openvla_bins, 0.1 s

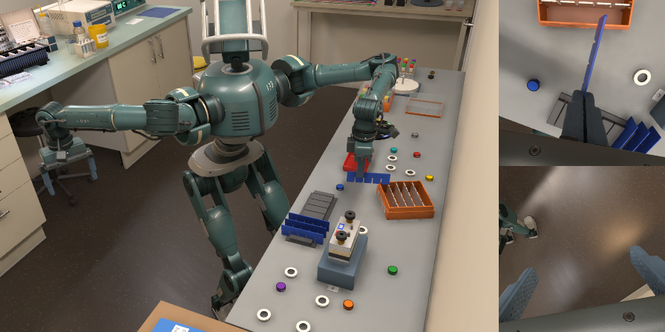R -497 46 1291, 5 83 55, -82 35 -46, 110. L 331 20 1368, 5 83 55, -18 55 -81, 1. Base. Camera 915, -5 -83 -55

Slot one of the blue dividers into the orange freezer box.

128 128 128 128 128 128 255 146 125 132 128 123 124 0 128 128 128
